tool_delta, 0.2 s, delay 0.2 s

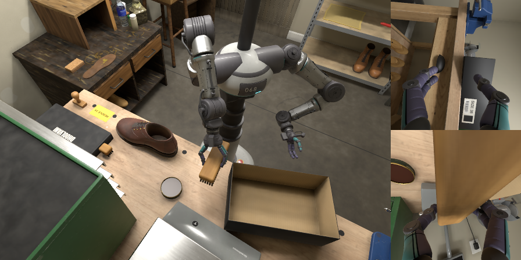R 61 661 339, 5 78 -62, 98 -16 -13, 45, tips 0 -30 96, 8 28 97, -8 25 97. L 426 853 484, 14 5 -99, 1 -100 -5, 50, tips 0 31 96, 8 -31 97, -8 -30 97. Camera 1705, 1 82 57, 100 -1 0

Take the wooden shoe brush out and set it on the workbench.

R545457546503499503485t500525494i500480496m500480495 L500500500500500500501t500499500i500500500m500500500
